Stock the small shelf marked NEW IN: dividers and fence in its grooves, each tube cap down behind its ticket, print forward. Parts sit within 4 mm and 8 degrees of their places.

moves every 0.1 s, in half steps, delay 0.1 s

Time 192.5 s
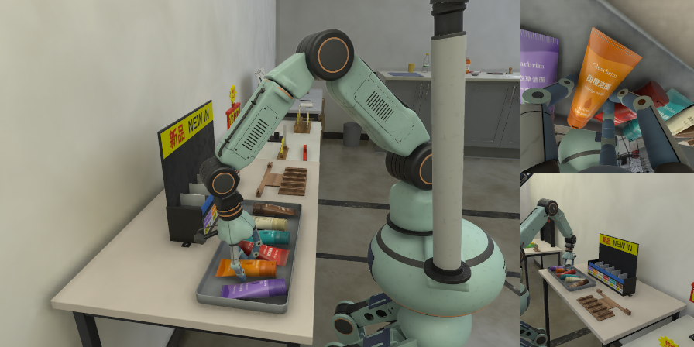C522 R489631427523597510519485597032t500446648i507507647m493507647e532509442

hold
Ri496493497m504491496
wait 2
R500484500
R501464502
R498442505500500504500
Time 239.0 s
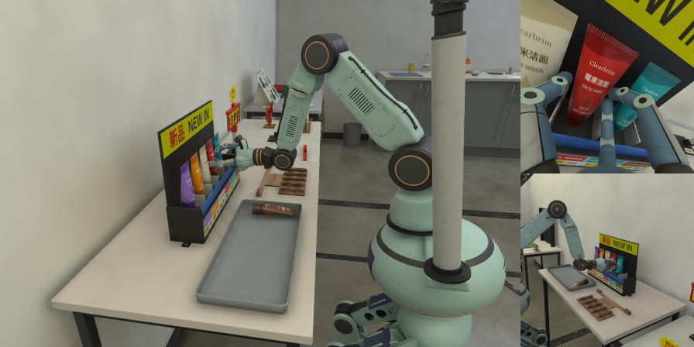C522 R458599528405512528528503596040t500437646i509505646m491505646e542511489

R531492491502500499500
R553490482511502489500
R571490473521502478500
R569498463539500464500
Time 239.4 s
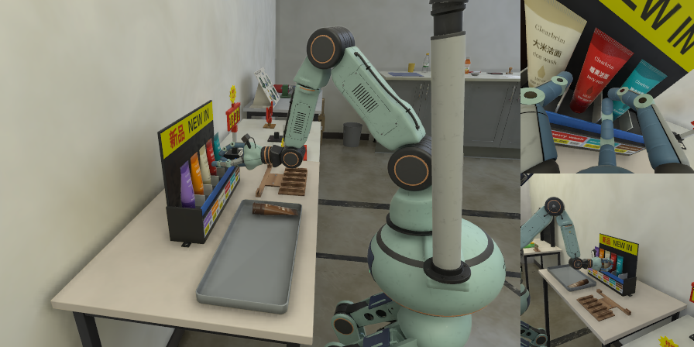C522 R467597525406516529529496596040t500437646i509504646m491505646e545507488

R559508460555494451500
R545512462562488446500
R536514468566482444500
R528512473566476444500
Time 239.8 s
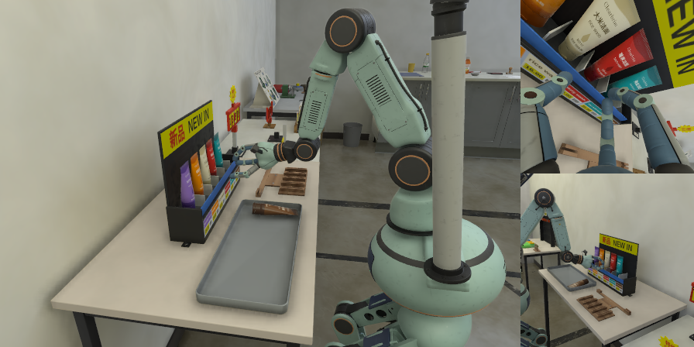C522 R480600516414537535509443582040t500437646i509504646m491505646e557495476

R525510477564474445500
R523508477561468444500
R521508478559464443500
R520508481557460444500
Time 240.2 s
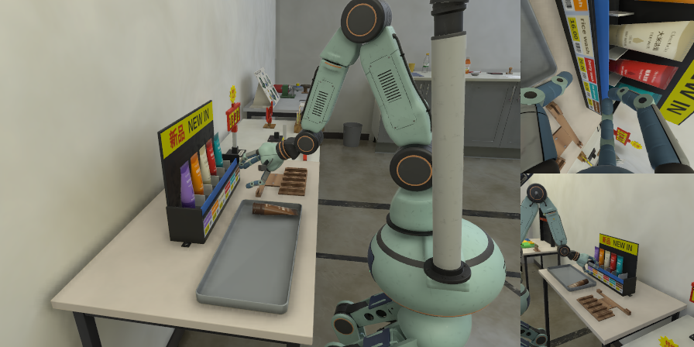C522 R486602511424554537464418544040t500437646i509504646m491505646e564490469

R520508481554454443500
R521508483549450445500
R520508481544448445500
R520508481540444446500
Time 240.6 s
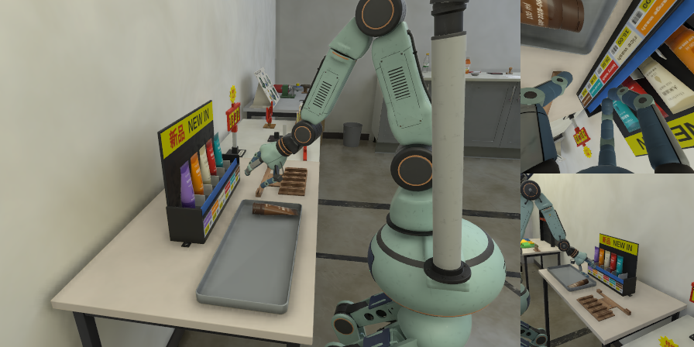C522 R491605507436569535425434494040t500437646i509504646m491505646e570487465

R520508481539438447500
R521510483533434449500
R523510482526436452500
R519506488516454465500
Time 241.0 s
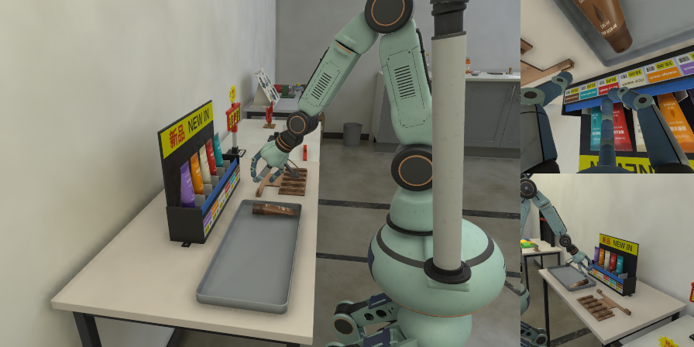C522 R496607502450583526423472443040t500437646i509504646m491505646e573486463

R512504493508472482500
R507504495504482490500
R504504494503484492500
R504502494501482493500
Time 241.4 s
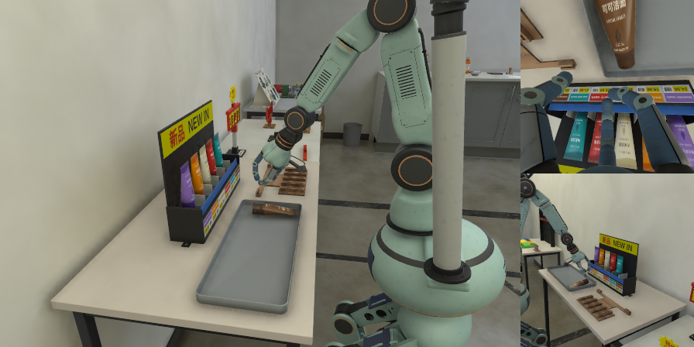C522 R498608501455586523430482431040t500437646i509504646m491505646e574485462

R507502495501482491500
R507504495501482491500
R507504495501482493500
R508504494502480490500
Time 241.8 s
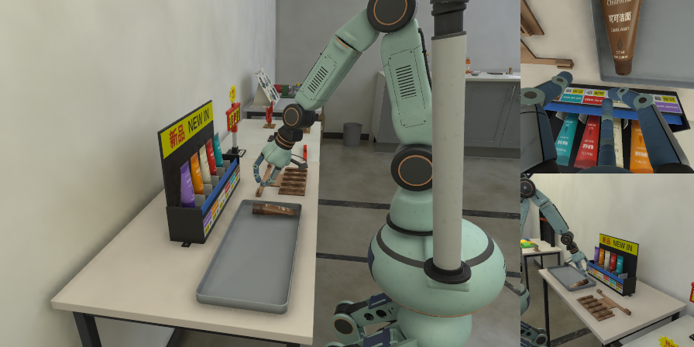C522 R500609499458589518440488421040t500437646i509504646m491505646e574485462

R520508485501460482500
R530514474500440474500
R539526464496434474500
R547542457489438474500
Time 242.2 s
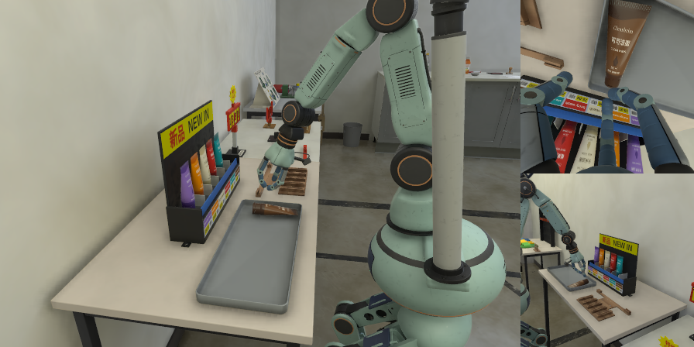C522 R506612493469595503474495404040t500437646i509504646m491505646e573486463

R539548464487456479500
R520544481493478488500
R504530494498492494500
R501514497
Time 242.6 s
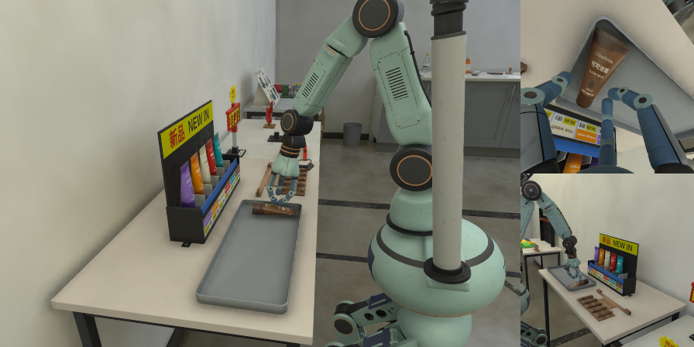C522 R512620488479598492494491401040t500437646i509504646m491505646e568488467

R499506498
R500500500500500500500
hold
R500500500
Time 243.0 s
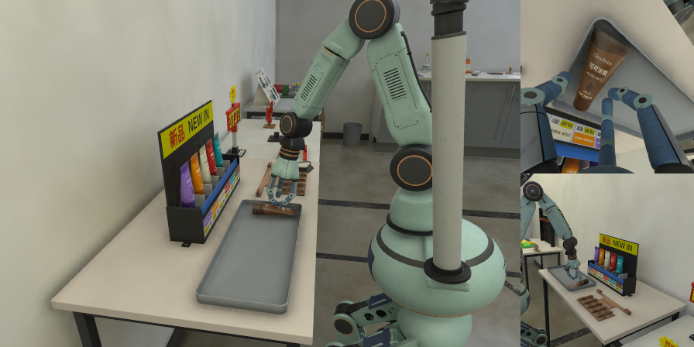C522 R512622488480598492494491401040t500437646i509504646m491505646e566489468

Rt500501500
R497508499
R497520499
R495530498
R495534498
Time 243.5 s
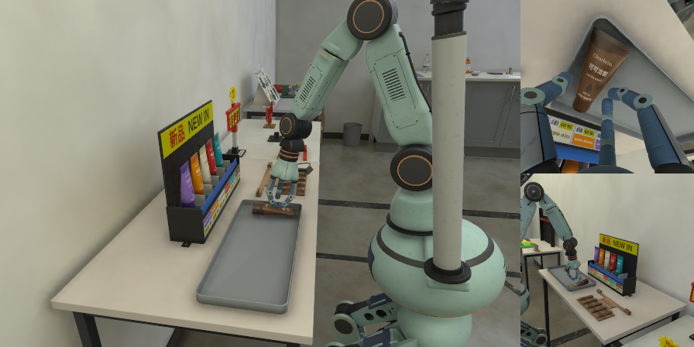C522 R511624488480598492494491401039t500437646i509504646m491505646e564490469

R495532498
R495528498
R497518499t500497500
hold
